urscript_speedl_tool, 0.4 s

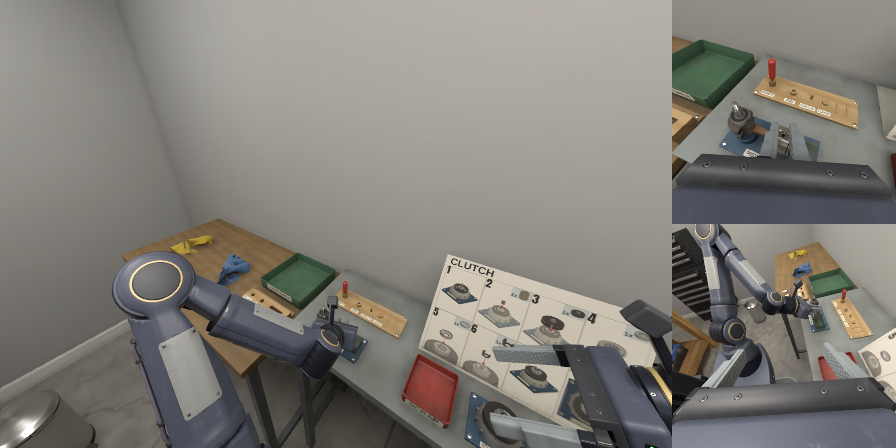R 225 329 168, -73 54 41, 58 17 80, 110. L 18 568 457, 23 57 78, 96 0 -29, 14. Base. Camera 1555, 0 46 89, 100 0 0

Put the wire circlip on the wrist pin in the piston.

speedl(in_tool([0.000, 0.000, 0.000, 0.00, 0.00, 0.00]), a=5) # right
rq_move(0) # right
speedl(in_tool([0.032, 0.006, -0.004, -0.02, -0.11, 0.03]), a=5) # left
rq_move(223) # left
set_base([0.000, 0.000, 0.000])
